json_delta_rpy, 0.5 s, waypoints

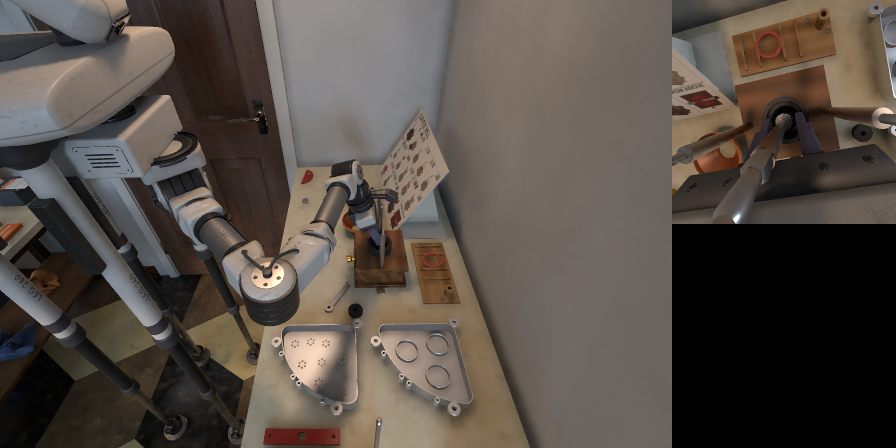R 693 72 136, 37 0 -93, 1 -100 1, 31. Base. Camera 622 -595 786, -5 74 -67, 100 2 -5

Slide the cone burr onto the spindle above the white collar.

{"arm": {"position": {"x": 0.1, "y": -0.1, "z": 96.4}, "rotation": {"roll": 0.0, "pitch": 0.1, "yaw": 0.0}}, "base": {"forward": -0.1, "left": -0.1, "turn_left": 0.0}}
